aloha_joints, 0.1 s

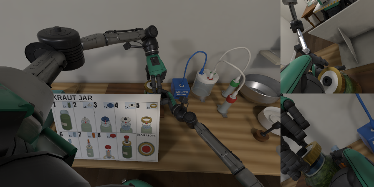R joints 40 9 -64 71 100 -9 14, 495 209 108, -15 95 -26, 99 16 1, 96, tips 15 -12 123, 21 106 124, 4 106 125, -13 107 121, -28 104 102. L joints 93 40 -98 65 128 -95 -111, 498 216 189, 0 0 -100, 69 72 0, 94, tips 15 8 124, 24 -101 125, 6 -102 126, -10 -40 66, -22 -39 59. Torso joints 299. Base. Head 30 42. Camera 103 41 576, 59 37 -72, 50 -87 -4
[1.620, 0.702, -1.712, 1.129, 2.226, -1.651, -1.930, 0.98, 0.015, 0.008, 0.124, 0.024, -0.101, 0.125, 0.006, -0.102, 0.126, -0.010, -0.040, 0.066, -0.022, -0.039, 0.059, 0.697, 0.162, -1.120, 1.236, 1.750, -0.165, 0.251, 1.00, 0.015, -0.012, 0.123, 0.021, 0.106, 0.124, 0.004, 0.106, 0.125, -0.013, 0.107, 0.121, -0.028, 0.104, 0.102, 0.299, 0.000, 0.000, 0.000, 0.519, 0.741]

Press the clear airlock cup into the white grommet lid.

[1.620, 0.702, -1.712, 1.130, 2.226, -1.651, -1.930, 0.98, 0.015, 0.008, 0.124, 0.024, -0.102, 0.125, 0.006, -0.102, 0.125, -0.010, -0.040, 0.066, -0.021, -0.039, 0.059, 0.697, 0.162, -1.119, 1.236, 1.750, -0.165, 0.251, 1.00, 0.015, -0.013, 0.123, 0.021, 0.106, 0.124, 0.004, 0.106, 0.125, -0.013, 0.107, 0.122, -0.027, 0.104, 0.103, 0.299, 0.000, 0.000, 0.000, 0.519, 0.740]
